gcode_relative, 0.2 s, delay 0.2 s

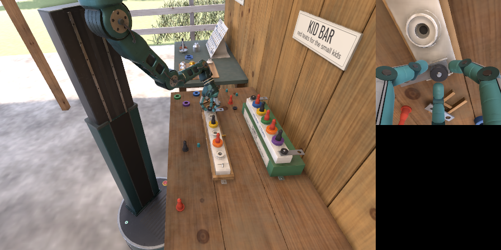R 156 453 72, 0 0 -100, -99 14 0, 37, tips 0 -27 153, 23 13 153, -23 14 152. Base. Camera 681 -364 747, -51 58 -64, 78 62 -5

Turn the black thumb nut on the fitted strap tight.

G91 G1 X0.0 Y0.0 Z0.0 A0.0 B0.0 C0.0 S10.2
M100 (thumb) 0.0 4.9 0.0
M100 (index) -3.6 -2.1 0.1
M100 (middle) 2.8 -1.6 0.0
